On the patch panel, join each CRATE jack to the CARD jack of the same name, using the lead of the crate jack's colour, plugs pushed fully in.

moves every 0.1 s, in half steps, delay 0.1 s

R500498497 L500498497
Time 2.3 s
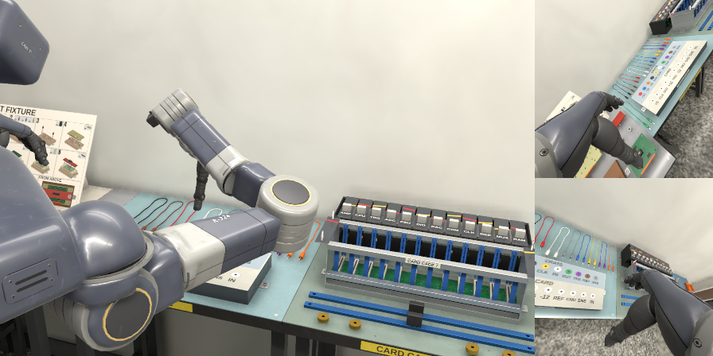C523 R477632524500600500566500575096t515488623i521606624m504606625r487607622l472604602e509604447 L364628550500600500434500425096t515512623i521394624m504394625r487393622l472396602e317641501

R500494497 L500492497
R500482497e500484500 L500480497e501482501
R500470497e500472500 L500470497e501472499
R501472496e500472500 L501472496e501474499
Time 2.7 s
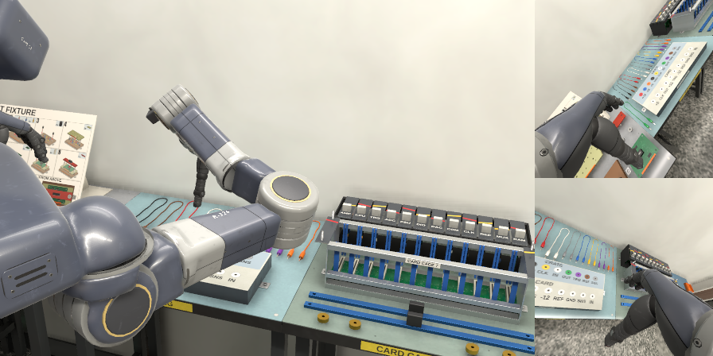C523 R477629525500600500566500575096t515488623i521606624m504606625r487607622l472604602e509602447 L364626551500600500434500425096t515512623i521394624m504394625r487393622l472396602e317639501

R500486494e500486500 L500486494
hold
hold
hold
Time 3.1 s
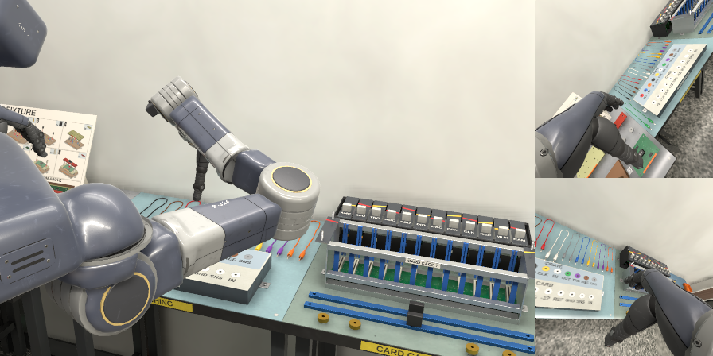C523 R477627524500600500566500575096t515488623i521606624m504606625r487607622l472604602e509598447 L364623550500600500434500425096t515512623i521394624m504394625r487393622l472396602e318636501

R500498497
hold
Li499500500m500504500
Li498500500m500524497r500516501l500505502
Li496500500m501551480r500544493l502529507
Li495500500m502556456r502563465l506558492
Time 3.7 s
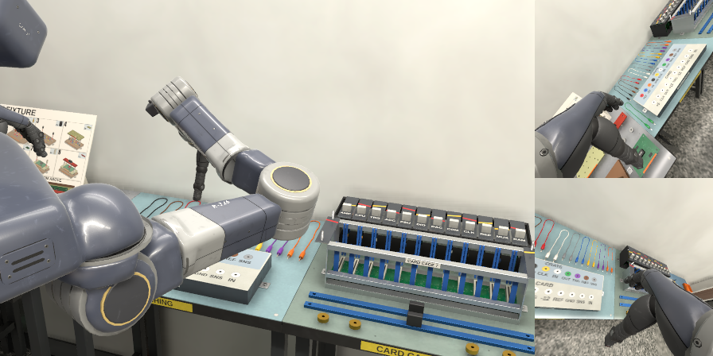C523 R477627524500600500566500575096t515488623i521606624m504606625r487607622l472604602e509598447 L364623550500600500434500425096t515512623i520394624m504401625r487396622l472397603e317635501

Lm502536456r503550448l507559464
Lm501514472r502522456l505535455
Lr501504479l501509468
Lm500501495l500500488
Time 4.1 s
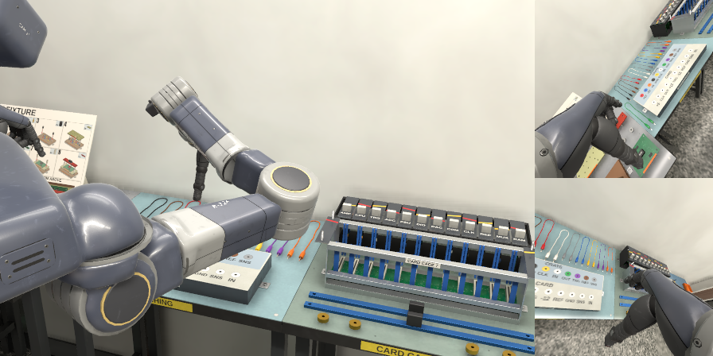C523 R477627524500600500566500575096t515488623i521606624m504606625r487607622l472604602e509598447 L364623550500600500434500425071t515512623i515396624m506455580r490460575l479462575e317635501

Lr500500498
Ri499500500m500496500 Lr500500496l501500495
Ri497500500m500476497r500484501l500495502 Lr500500498l501500498
Ri496500500m501449480r500456492l502471507 Lr500500498l501500498
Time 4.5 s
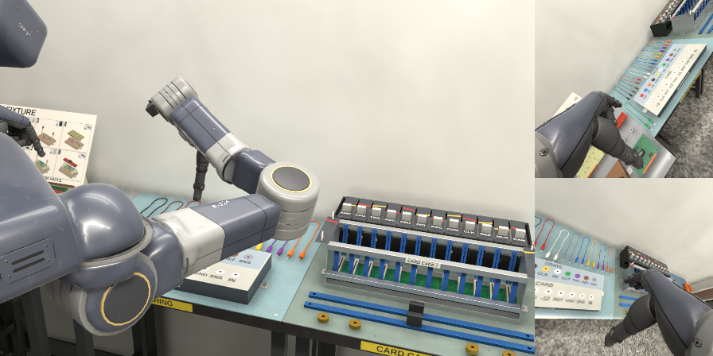C523 R477627524500600500566500575096t515488623i521606624m504606625r487607622l472604602e509598447 L364623550500600500434500425071t515512623i515396624m506456575r490460569l479462563e317635501

Ri495500500m502444456r502437465l506442492 Lr500500499l500499499
Rm502464456r503451448l507441464 Ll500500499
Rm501486472r503477456l505465455 Ll500500499
Rl501491468
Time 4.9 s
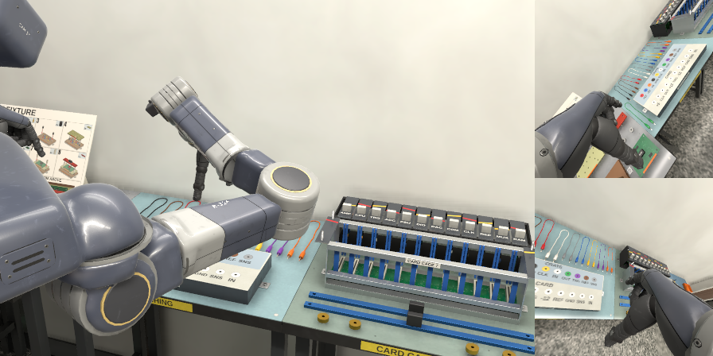C523 R477627524500600500566500575074t515488623i516605624m505549595r488551603l475560605e509598447 L364623550500600500434500425071t515512623i515396624m506456575r490460567l479461560e317635501

Rm500499495r500500495l500500488
Rr500500496l501500494
hold
Rr500500498l500501497
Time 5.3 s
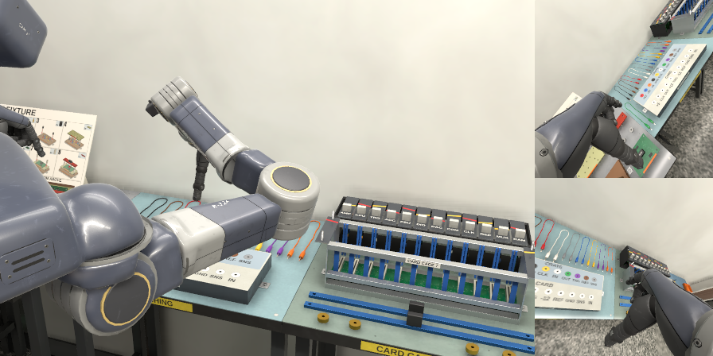C523 R477627524500600500566500575072t515488623i515605624m506544576r490540569l479538563e509598447 L364623550500600500434500425071t515512623i515396624m506456575r490460566l479461560e317635501

Rr500500499
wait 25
L500500497
L500510494497500500500
L497530489492500500500e496512482
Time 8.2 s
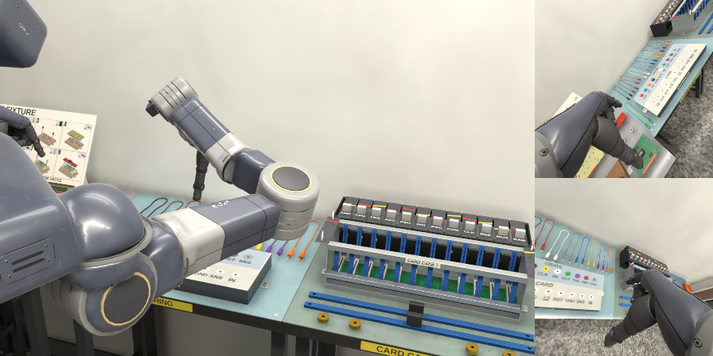C523 R477627524500600500566500575072t515488623i515605624m506544575r490540566l479539560e509598447 L364624550500600499434500425071t515512623i515396624m506456575r490460566l479461560e317636501

L496550482484502499500e493518467
L496566473477502497500e492522458
L499580465475502494500e496530448
L503590455472504491500e499536439
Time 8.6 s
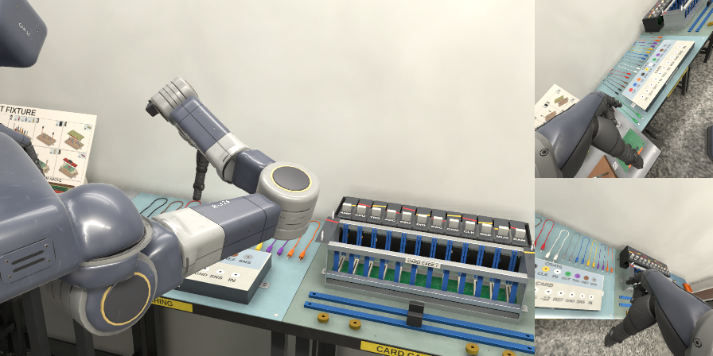C523 R477627524500600500566500575072t515488623i515605624m506544575r490540566l479539560e509598447 L363636546501599486433490426071t515512623i515396624m506456575r490460566l479461560e316639494

L513596445468504487500e503538435
L523596438466504483500e509538432
L531590432469506480500e514538432
L540578429470506479500e520536435
